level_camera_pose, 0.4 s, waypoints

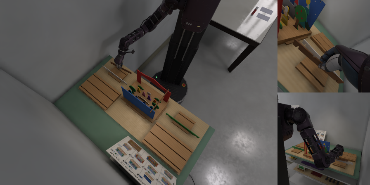R -150 1000 701, -4 100 -7, -50 -8 -86, 0, tips 13 33 105, 20 45 105, 7 44 106, -8 34 49, -18 33 44. Base. Camera 1953, 0 90 43, 100 0 0
R462750425496600493450492414000t500500500i500500500m500500500r500500500l500500500 B500500500

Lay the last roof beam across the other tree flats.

R467738418498600492477492403000t501514495i499494498m498492496r500501499l500501499
